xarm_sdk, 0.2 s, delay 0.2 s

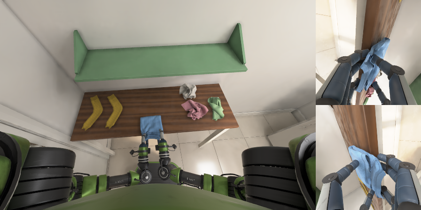R 352 -16 816, 85 13 -51, -52 3 -85, 42, tips 0 -30 145, 12 29 146, -12 29 146. L 338 89 806, 89 1 -45, 45 11 89, 1, tips 0 13 146, 12 -5 147, -12 -4 147. Base. Camera 99 0 1611, 52 0 -85, 0 -100 0
right.set_servo_cartesian([352.5, -15.6, 815.7, -120.9, 5.2, -84.3])
right.set_gripper_position(284)
right.move_thumb(0.0, -30.3, 145.4)
right.move_index(11.5, 28.8, 146.2)
right.move_middle(-11.5, 29.1, 146.4)
left.set_servo_cartesian([337.6, 89.4, 806.4, 116.8, 5.1, 93.5])
left.set_gripper_position(4)
left.move_thumb(0.0, 13.2, 146.4)
left.move_index(11.5, -4.6, 147.3)
left.move_middle(-11.5, -4.2, 146.6)
base.move(0.0, 0.0, 0.0)

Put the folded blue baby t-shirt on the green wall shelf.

right.set_servo_cartesian([358.4, -15.0, 822.6, -125.5, 5.4, -84.2])
right.set_gripper_position(279)
right.move_thumb(0.0, -29.5, 145.5)
right.move_index(11.5, 29.5, 145.9)
right.move_middle(-11.5, 28.1, 146.4)
left.set_servo_cartesian([337.5, 89.5, 805.3, 117.0, 5.1, 93.5])
left.set_gripper_position(0)
left.move_thumb(0.0, -14.3, 131.4)
left.move_index(11.5, 15.1, 136.7)
left.move_middle(-11.5, 14.2, 136.8)
